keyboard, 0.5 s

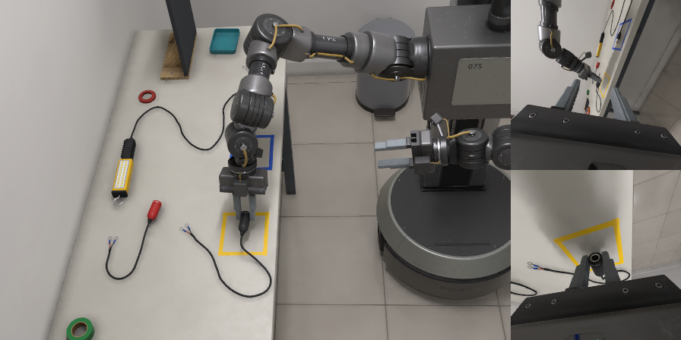R -161 1304 959, -5 93 -36, 99 0 -15, 24. L 177 1201 1033, -98 16 12, 16 99 2, 57. Camera 1348, -8 76 64, 99 10 0

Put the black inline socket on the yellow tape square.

R> a1 f23 w1 z33
